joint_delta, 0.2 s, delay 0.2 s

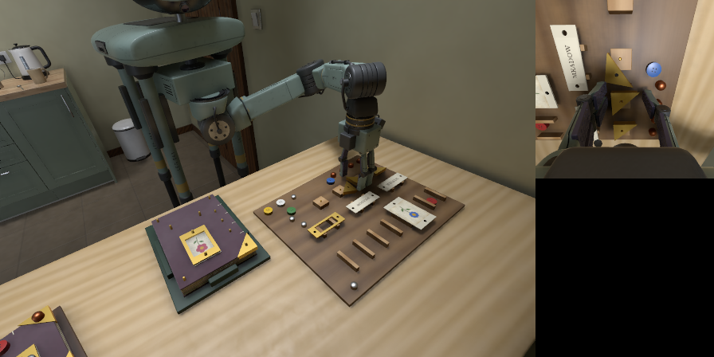R joints -71 104 74 103 -107 -102 60, 677 139 895, 0 0 -100, -100 9 0, 57. Torso joints 544. Base. Camera 1003 -375 1324, -66 48 -58, 64 76 -10

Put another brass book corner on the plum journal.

R500500500500500500500484 B500500500
